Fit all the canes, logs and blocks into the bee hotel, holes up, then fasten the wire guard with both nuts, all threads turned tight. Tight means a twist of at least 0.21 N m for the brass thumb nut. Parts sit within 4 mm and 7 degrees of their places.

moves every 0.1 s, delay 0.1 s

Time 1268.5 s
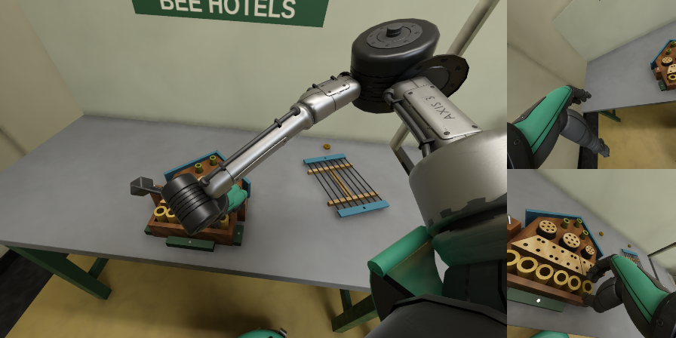C544 R485602319500600502528498596028t515527624i524569625m506570625r490543556l478542551e547520329 L384526273500600500532500405096t515512623i521394624m504394625r487393622l472396602e382526180 E472539

Rt500498500r500500503l500499504
Rt500497500i500501500r500499503l500499503
Rr500498506l501498505
Rr500499504l500499503
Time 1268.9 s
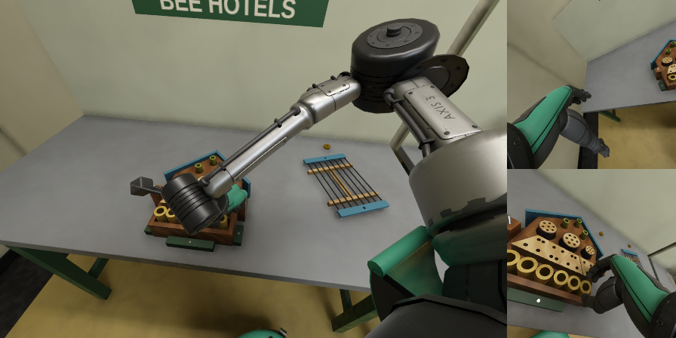C544 R485601319500600502528498596031t515524624i524570625m506570625r490542559l478541554e547520329 L384526273500600500532500405096t515512623i521394624m504394625r487393622l472396602e382526180 E472539

Rr500500504l500500503
Rr500500502l500500502
Rr500500502
Rr500500502l501500501
R500497500r500500502l501500501
R500491500r500499501
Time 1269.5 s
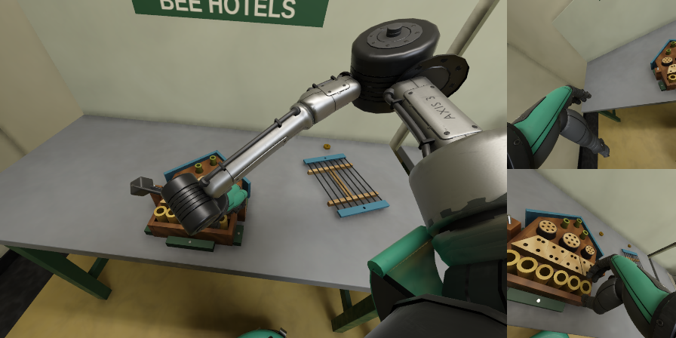C544 R485601319500600502528498596032t515523624i524570625m506570625r490541564l478540558e547520329 L384526273500600500532500405096t515512623i521394624m504394625r487393622l472396602e382526180 E472539

R500488500r500499501
R501490500l500499501
R511488506500504500500t500493500i500506500m500507500
R527479515500512500500t500488500i500512500m500512500
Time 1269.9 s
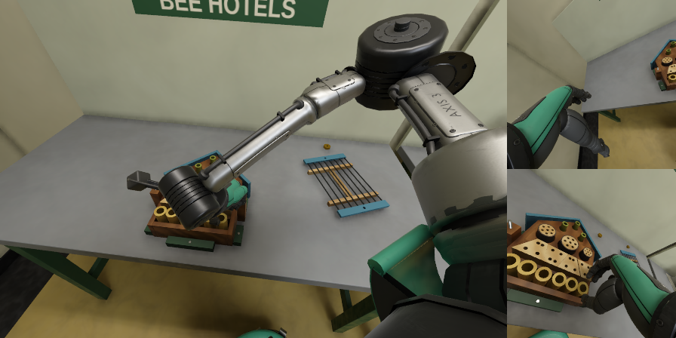C544 R485598319500600502528498596032t515523624i524570625m506570625r490540566l479539559e548518328 L384526273500600500532500405096t515512623i521394624m504394625r487393622l472396602e382526180 E472539

R543477524500521500500t500483500i500516500m500517500e544491493
R552486529499528500500t500482500i500518500m500517500e548496491
R556495531499531500500t500482500i499514500m500518500
R555499531499532500500t500486500i499510500m500514500
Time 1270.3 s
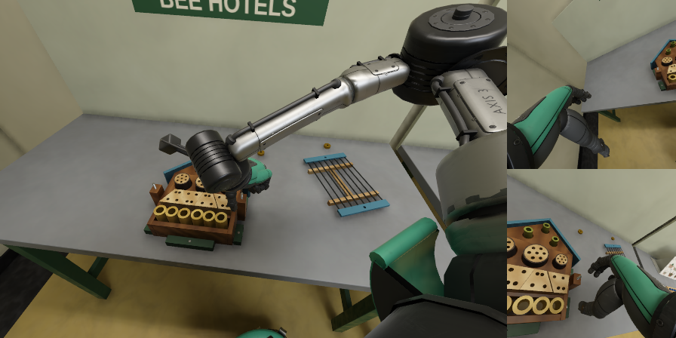C544 R500590327500600501551499586066t515507624i524587625m506588625r490540566l479539560e564515326 L384526273500600500532500405096t515512623i521394624m504394625r487393622l472396602e382526181 E472539

R555500531500532500500i500506500
R555500531500532499500i500506500e537510485
R557500532500531499500t500499500e536507482
R560500533499530499500i500502500e534509481
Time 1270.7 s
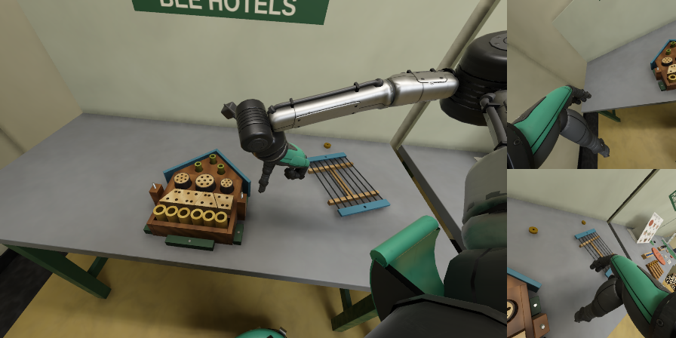C544 R522590340500600501584500555093t515493624i524599625m506601625r490540566l479539560e582520320 L384526273500600500532500405096t515512623i521394624m504394625r487393622l472396602e382526181 E472539

R562501534500523500500e535513477
R562500535500512499500
R563501534
R563503534
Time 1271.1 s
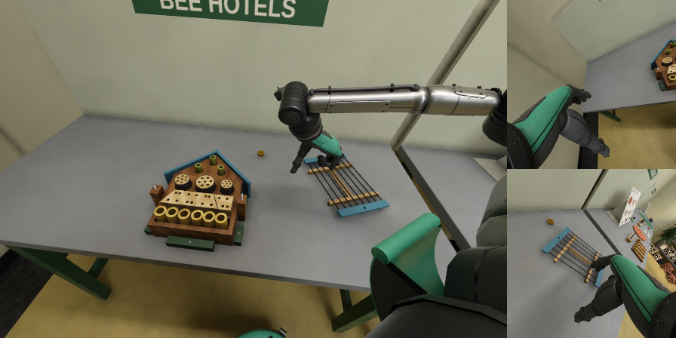C544 R546590354500600499596501526094t515492624i523601625m506601625r490540566l479539560e596525311 L384526273500600500532500405096t515512623i521394624m504394625r487393622l472396602e382526180 E472539

R555514531
R543531525
R527543516
R512545508
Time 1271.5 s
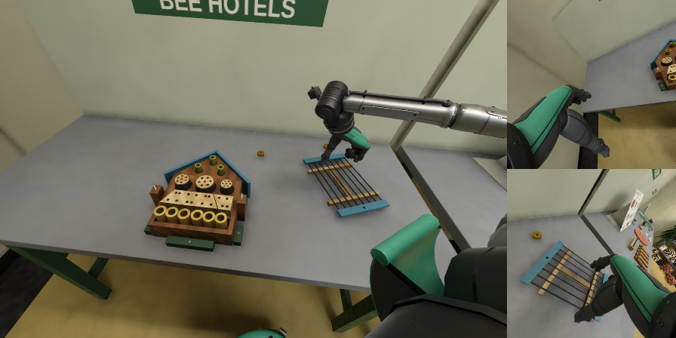C544 R568596366500600499597500526094t515492624i524601625m506601625r490540566l479539560e605531303 L384526273500600500532500405096t515512623i521394624m504394625r487393622l472396602e381526181 E472539

R502537502
R499524500
R499513500
R500506500
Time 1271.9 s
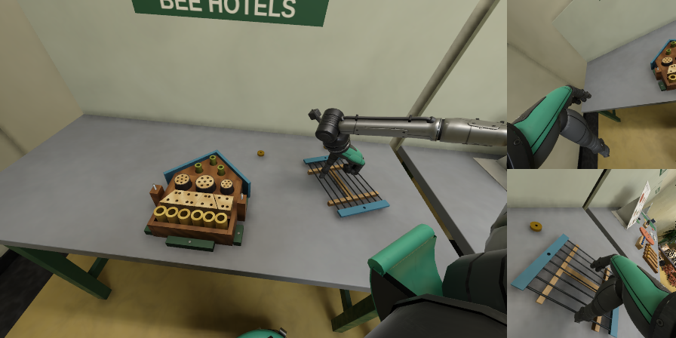C544 R572611368501600499597500526094t515492624i524601625m506601625r490540566l479539560e603532305 L384526273500600500532500405096t515512623i521394624m504394625r487393622l472396602e382526180 E472539

R500503500
hold
hold
hold
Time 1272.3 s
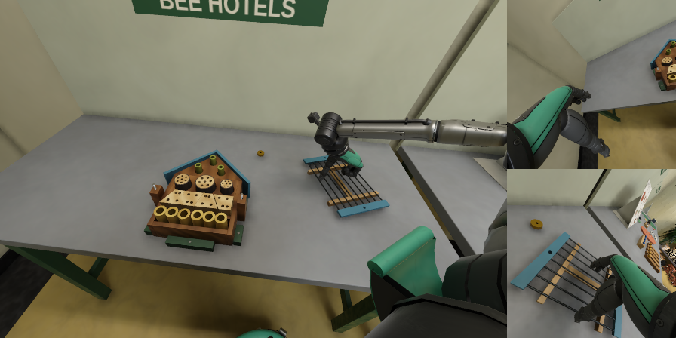C544 R572613368501600500596499526094t515492624i524601625m506601625r490540566l479539560e602532306 L384526273500600500532500405096t515512623i521394624m504394625r487393622l472396602e382526180 E472539

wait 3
R499505500501500499500
R498509500502500498500
R498512500501500498500
R499511500e497504503
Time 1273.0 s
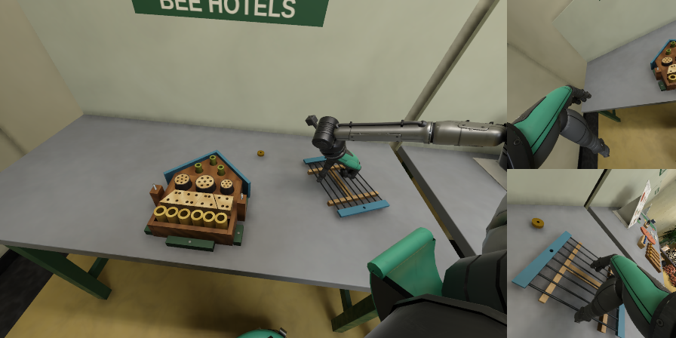C544 R571616368502600501596497526094t515492624i524601625m506601625r490540566l479539560e601533307 L384526273500600500532500405096t515512623i521394624m504394625r487393622l472396602e382526180 E472539

R500511500e498505502
R501510499e499506501
R500508500
R500506500
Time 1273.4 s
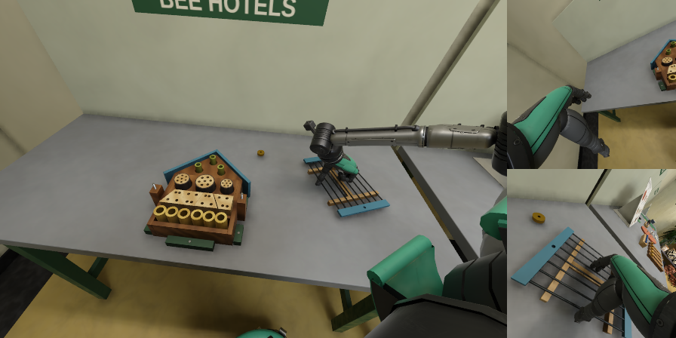C544 R571620368503600501596497526094t515492624i524601625m506601625r490540566l479539560e600534308 L384526273500600500532500405096t515512623i521394624m504394625r487393622l472396602e382526180 E472539

hold
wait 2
Rt500506500i500495500m500495500
hold
Rt500503500i500499500m500495500
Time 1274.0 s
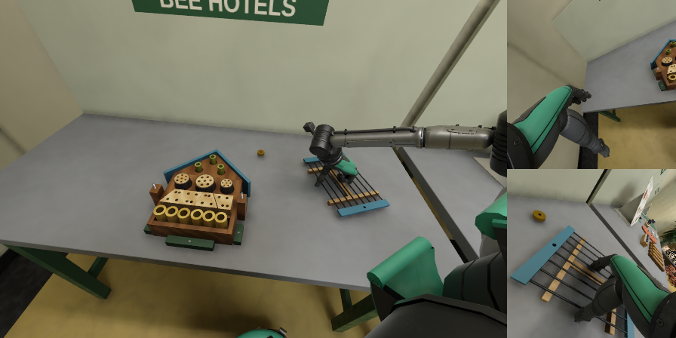C544 R571621368503600501596497526092t515493624i523600625m506600625r490540566l479539560e600534308 L384526273500600500532500405096t515512623i521394624m504394625r487393622l472396602e382526181 E472539

Rt500502500i500499500m500499500
Rt500507502i500496501m500498501r500500499l500501499
Rt500512502i500493501m500496500r500500497l501500497
Rt500514502i500493501m500494500l501501497
Rr500500497
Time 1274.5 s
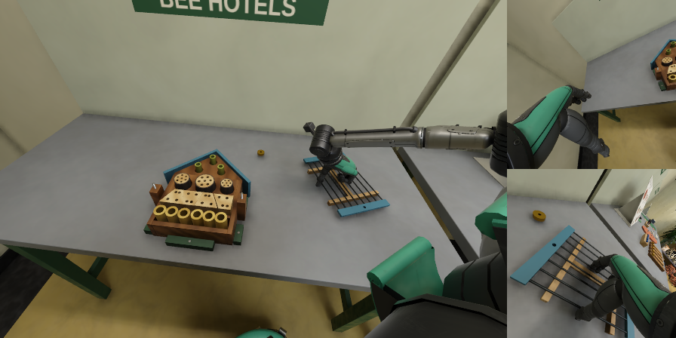C544 R571621368503600501596497526087t515496624i524599625m506597625r490540564l479539558e600534308 L384526273500600500532500405096t515512623i521394624m504394625r487393622l472396602e382526181 E472539

Rr500500497l501500497
Rr500500497l500500498
Rr500500497l500500498
Rr500500497l500500498
hold
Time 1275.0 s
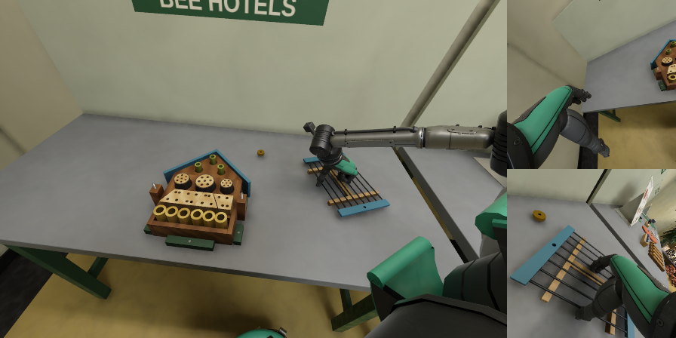C544 R571621368503600501596497526086t515496624i524598625m506597625r490540560l479540554e600534308 L384526273500600500532500405096t515512623i521394624m504394625r487393622l472396602e382526181 E472539

Rt501512501r500501498l500501498
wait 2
Rr499501499l500501499
hold
R499498499
Ri499493502r500501499
hold
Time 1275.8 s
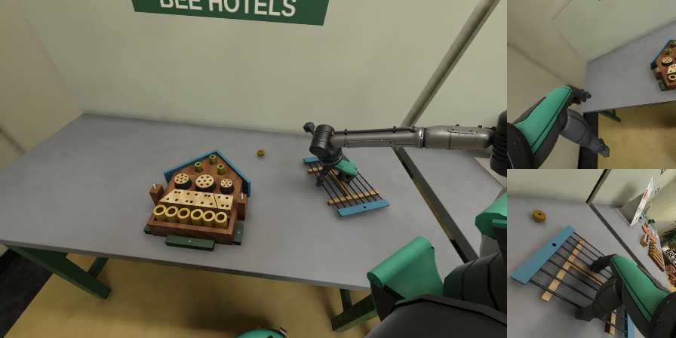C544 R571621368503600501596497526086t515497624i524599625m506597625r490541557l478541551e600534308 L384526273500600500532500405096t515512623i521394624m504394625r487393622l472396602e382526181 E472539

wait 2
Lt505497501i500497499m500499500
Lt534476502i501487494m500492499r500497499
Lt557446489i503478488m500478495r499488496l498496497
Lt552420469i505469477m500465486r497476488l494493495
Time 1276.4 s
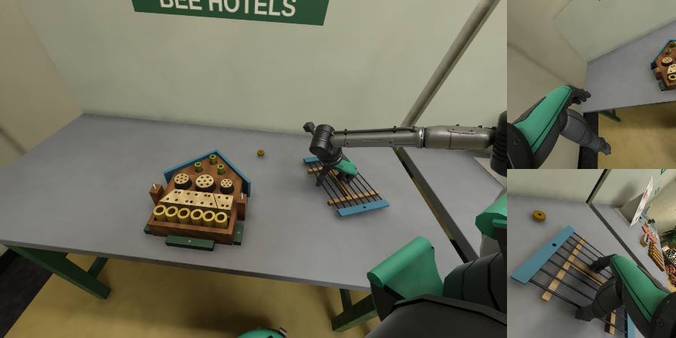C544 R571620368503600501596497526086t515496624i523599626m506597625r490542556l478541551e600534308 L384526273500600500532500405096t525506625i521390623m504392625r487393621l472396602e382526181 E472539

Lt515412454i504475479m500468484r496473484l491487489
Lt485434461m500480487r497481487l490484486
Li501494493m500490491r498490492l494489489
Lt487490496i499500500m500497496
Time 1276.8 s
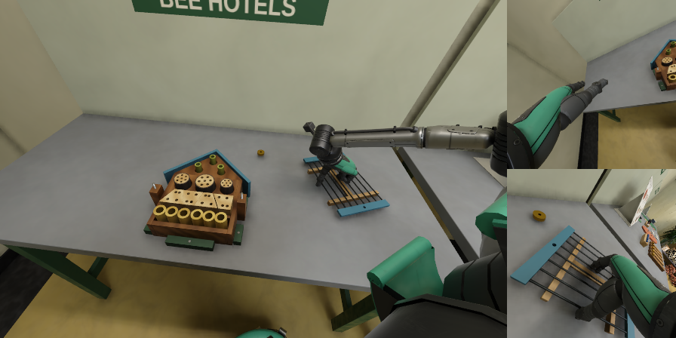C544 R571620368503600501596497526086t515496624i523599626m506597625r490542556l478541551e600534308 L384526273500600500532500405037t572409582i526362603m504353609r484364606l464385595e382526181 E472539

Lt496506505i494521516m500521513r500507505l499499499
Lt494521512i491553526m500572517r502543517l501520512
Lt484534511i493577519m501599483r505586499l509560509
Lt472543502i498567505m502578455r506585462l515576480
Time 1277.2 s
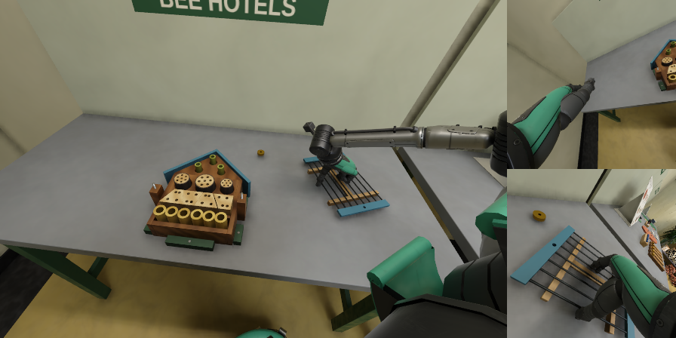C544 R571620368503600501596497526086t515496624i523599626m506597625r490542556l478541551e600534308 L384526273500600500532500405010t556406583i520384620m504379622r484375613l461386594e382526181 E472539

Lt472537494i501539497m501534455r505551447l513555458
Lt480524493i501514497r502514463l509520464
Lt491509496i500505499m501501493
Lt496503497l501500495
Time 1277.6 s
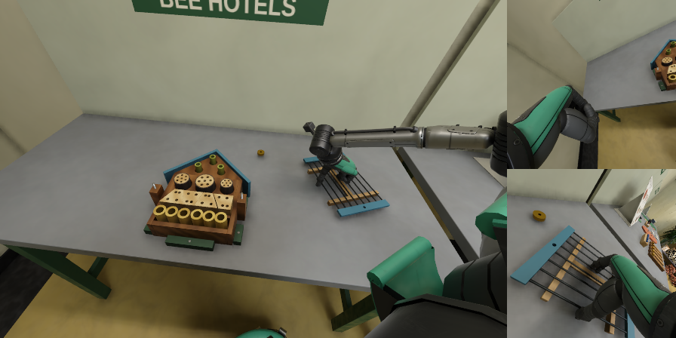C544 R571620368503600501596497526086t515496624i523599626m506597625r490542556l478541551e600534308 L384526273500600500532500405000t526452584i517448626m505456577r490459570l477462566e382526181 E472539

L503502501500501500500t498502498r500500499l500499496
L509505503501504500500
L521512508502508500500
L534519513503514500500
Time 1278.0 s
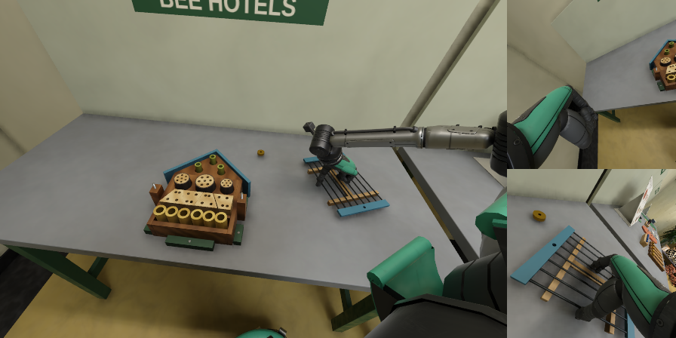C544 R571620368503600501596497526086t515496624i523599626m506597625r490542556l478541551e600534308 L385527273500600501530500405000t522455580i517452625m506457575r490460566l478461560e382526180 E472539

L545525517504521500500
L551529519505526501500
L553530520506528501500
L552530520506529501500
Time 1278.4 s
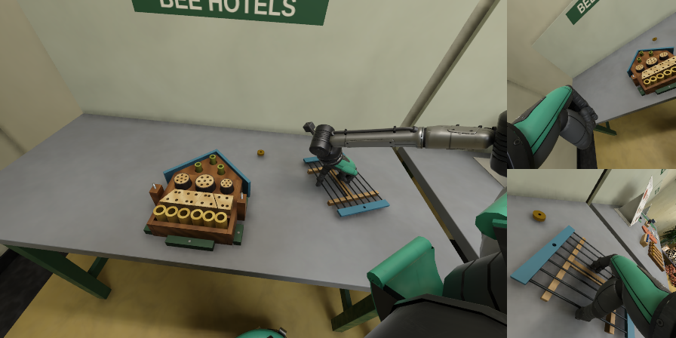C544 R571620368503600501596497526086t515496624i523599626m506597625r490542556l478541551e600534308 L402536280500600505504505400000t522456580i517452625m506457574r490459566l478461560e382528180 E472539

L550529519506529502500
Rt499512502i500493501r500501499 L548528518506530503500e494502518
L548527518507530503500
L547526518507530503500
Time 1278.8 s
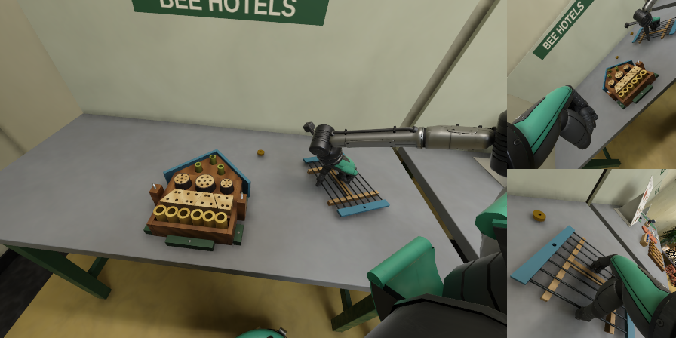C544 R571621368503600501596497526087t515496624i523599626m506597625r490542556l478541551e600534308 L422548288501599513464512408000t522456580i517452625m506457574r490459566l478461560e380529186 E472539

L547528517506529504500
L546527517507529505500
Rt501513501 L546527518507529506500
L547527518507529506500e502511548
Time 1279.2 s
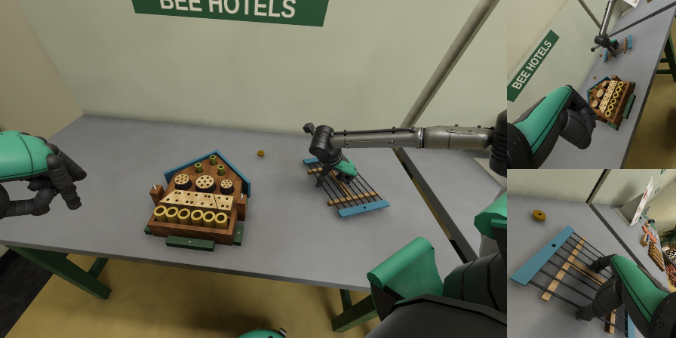C544 R571621368503600501596497526087t514496624i524598625m506597625r490543556l478541551e600534308 L441559295502598521429516431000t522456580i517452625m506457574r490459566l478461560e378533200 E472539

L548527518507528507500
L549528518507528507500
L551530519506528508500
L551533519506527508500
